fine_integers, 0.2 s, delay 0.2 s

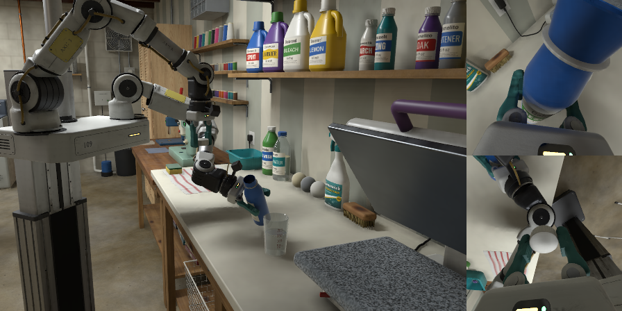R 414 76 278, 0 0 -100, -31 -95 0, 38. L 592 101 111, 93 8 -36, -15 -82 -56, 59. Camera 959 -884 464, -41 89 -20, 91 42 0
41397,7583,27752,-31020,4898,1,3762,59223,10069,11062,-22148,6358,-14748,5901

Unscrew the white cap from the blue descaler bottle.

41258,7551,28062,-31019,4901,17,22,64775,11518,10758,-20052,8646,-12919,4927
